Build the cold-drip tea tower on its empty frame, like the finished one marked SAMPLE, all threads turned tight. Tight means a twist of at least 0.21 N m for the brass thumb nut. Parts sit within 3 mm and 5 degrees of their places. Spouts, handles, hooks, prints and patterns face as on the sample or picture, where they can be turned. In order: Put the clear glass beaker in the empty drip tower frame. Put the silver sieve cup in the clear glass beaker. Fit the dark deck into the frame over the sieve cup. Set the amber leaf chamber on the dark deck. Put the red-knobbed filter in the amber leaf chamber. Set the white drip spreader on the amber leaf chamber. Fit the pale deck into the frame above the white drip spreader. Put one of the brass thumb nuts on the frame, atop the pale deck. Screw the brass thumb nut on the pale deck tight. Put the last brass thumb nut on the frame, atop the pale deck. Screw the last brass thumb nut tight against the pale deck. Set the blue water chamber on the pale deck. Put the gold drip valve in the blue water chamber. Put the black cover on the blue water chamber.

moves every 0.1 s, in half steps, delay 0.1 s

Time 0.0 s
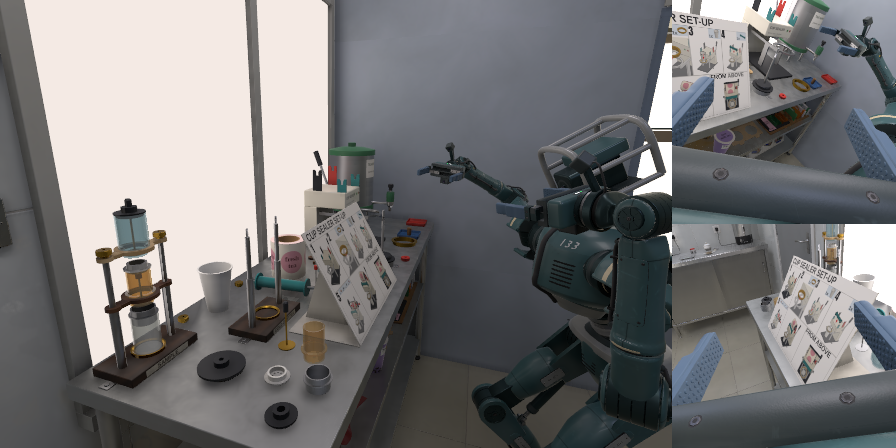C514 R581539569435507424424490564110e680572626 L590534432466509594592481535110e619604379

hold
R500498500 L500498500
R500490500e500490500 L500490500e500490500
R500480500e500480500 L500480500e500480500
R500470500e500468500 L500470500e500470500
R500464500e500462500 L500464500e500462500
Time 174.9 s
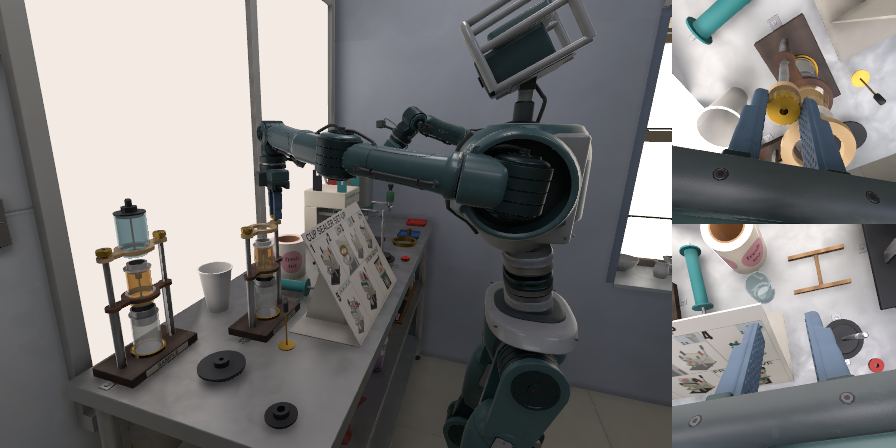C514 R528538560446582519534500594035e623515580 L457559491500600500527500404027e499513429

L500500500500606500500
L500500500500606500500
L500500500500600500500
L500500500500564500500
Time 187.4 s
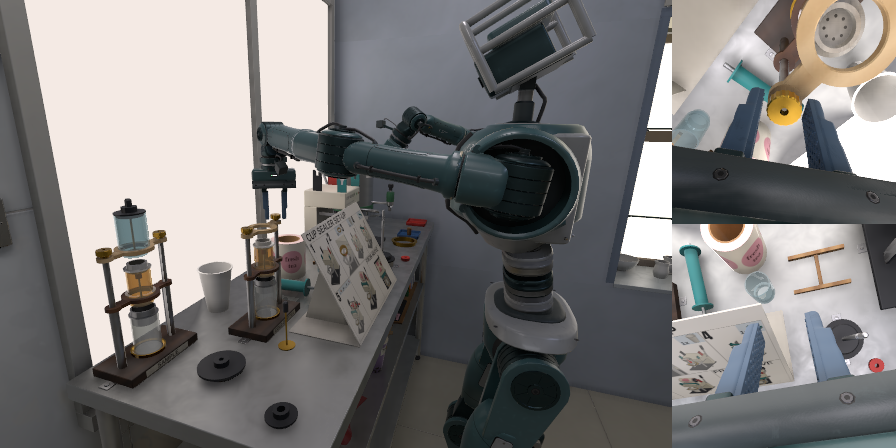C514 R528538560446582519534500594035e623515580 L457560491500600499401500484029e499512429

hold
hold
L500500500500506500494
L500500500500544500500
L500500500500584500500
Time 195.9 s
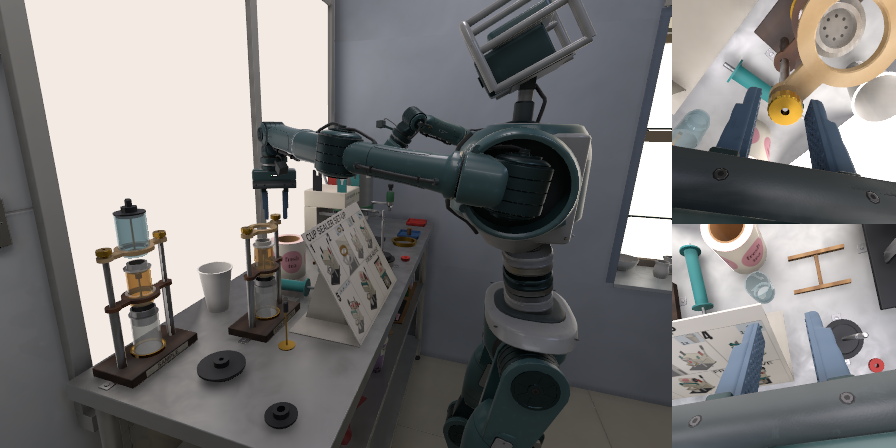C514 R528538560446582519534500594035e623515580 L457559491500600500401500484037e499512429

hold
hold
hold
L500500500500500500485
hold
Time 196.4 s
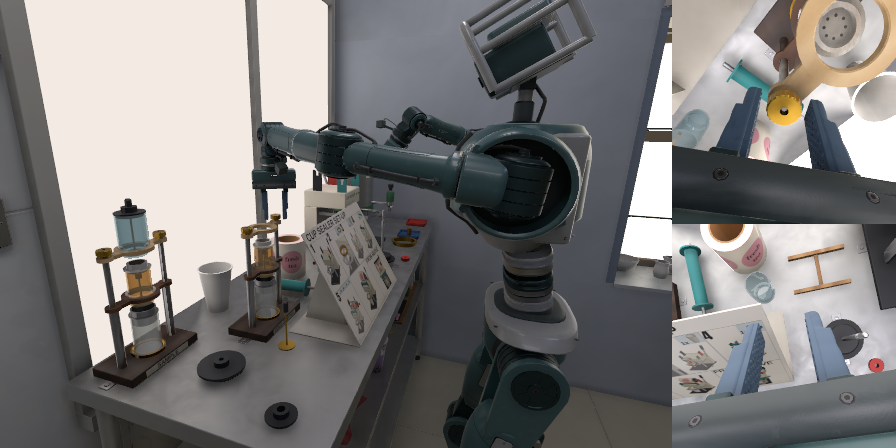C514 R528538560446582519534500594035e623515580 L457560491500600500401500484037e499512429

hold
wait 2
L500500500500500500493
L500500500500524500504
L500500500500566500500
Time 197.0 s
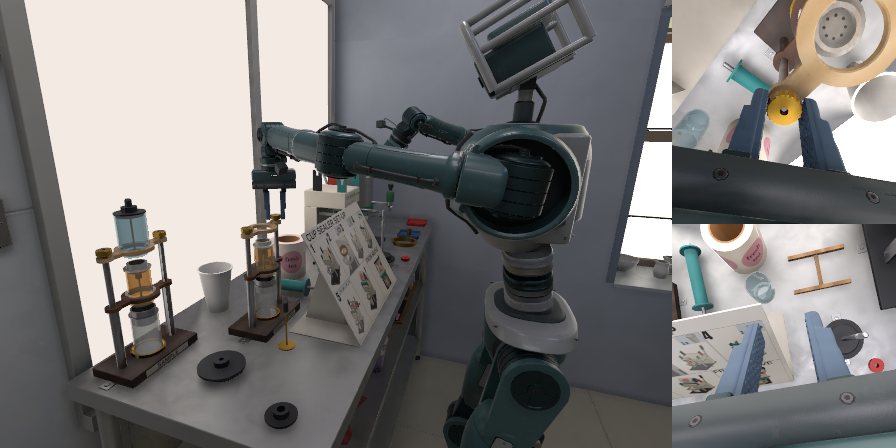C514 R528538560446582519534500594035e623515580 L457560491500600500401500484027e499512429

L500500500500598500500
L500500500500608500500
L500500500500610500500
L500498500500610500500
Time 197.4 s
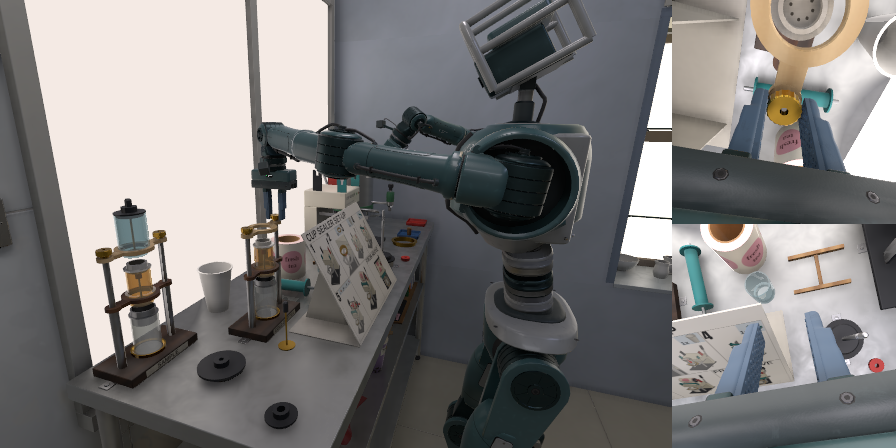C514 R528538560446582519534500594035e623515580 L457560491500600500409500542027e499512429

L500498500500610500500
L500498500500610500500
L500498500500610500500
L500498500500608500500
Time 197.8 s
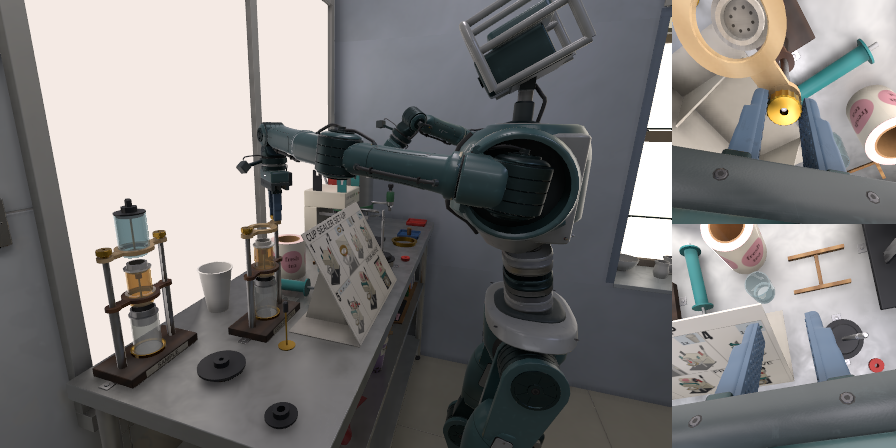C514 R528538560446582519534500594035e623515580 L457560491500600500467500594027e499512429

L500498500500610500500
L500498500500610500500
L500498500501610502500
L500498500501610502500
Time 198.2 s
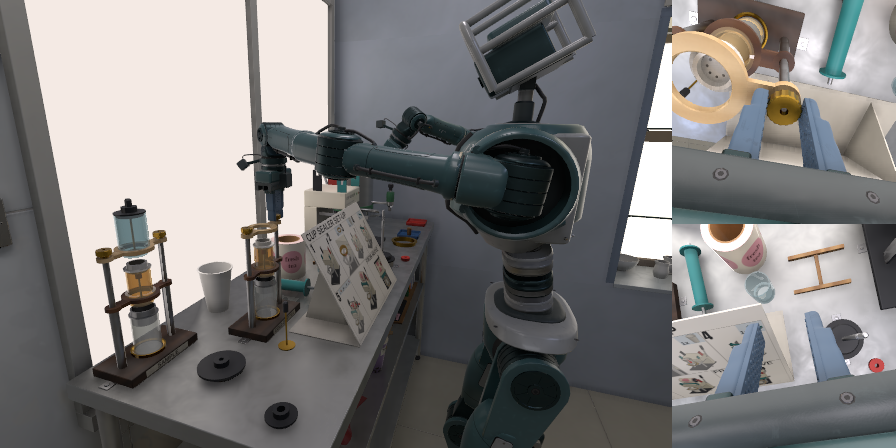C514 R528538560446582519534500594035e623515580 L457560491500600500553501585027e499513429

L500498500500610500500
L500498500500610500500
L500498500500610500500
L500498500500610500500
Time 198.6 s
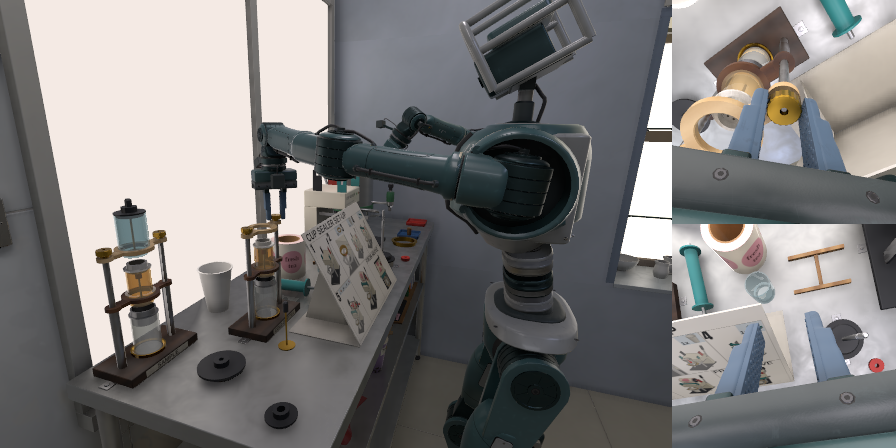C514 R528538560446582519534500594035e623515580 L457560491500600500595501531027e499513428

L500498500500610500500
L500498500501610502500
L501498502501610502500
L501498502500610500500
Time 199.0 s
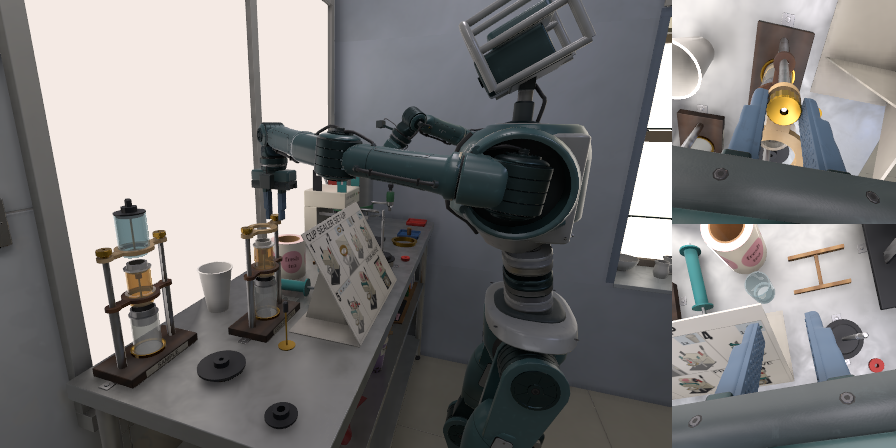C514 R528538560446582519534500594035e623515580 L457560491500600500589500454027e499513428

L500498500500610500500
L500498500500610500500
L500498500500610500500
L500498500500610500500
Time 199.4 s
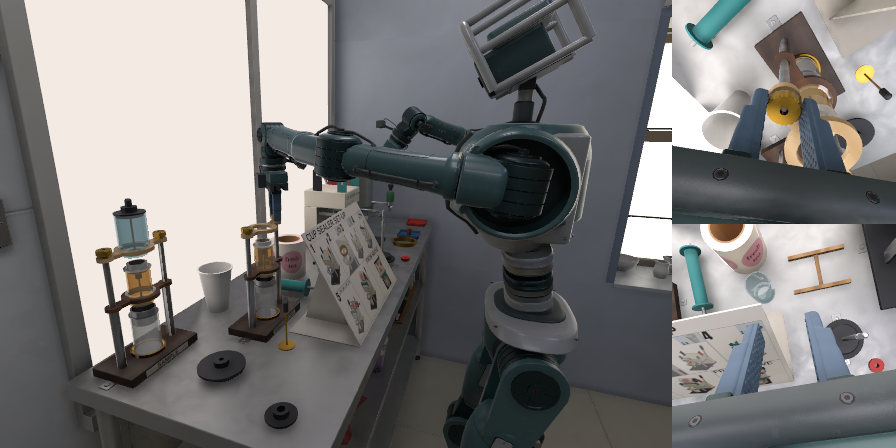C514 R528538560446582519534500594035e623515580 L457560491500600500530500404027e499513428

L500498500500610500500
L500498500500610500500
L500498500500586500500
L500498500500544500500
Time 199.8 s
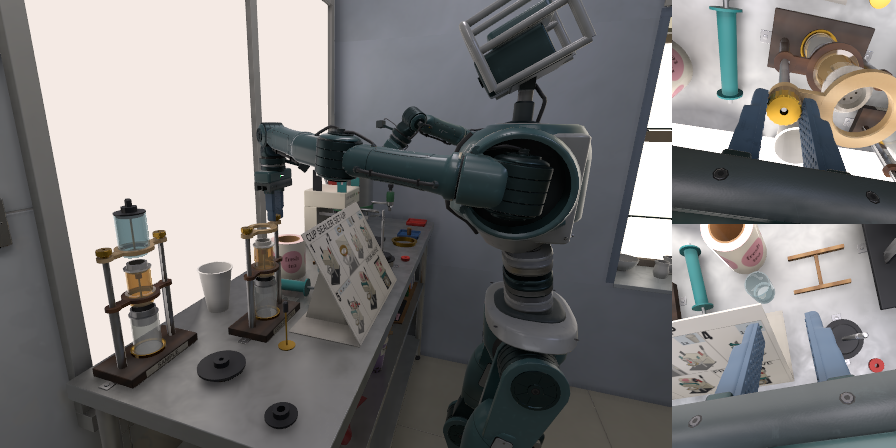C514 R528538560446582519534500594035e623515580 L457560491500600500452500412027e499513429

hold
hold
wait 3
L502496499
hold
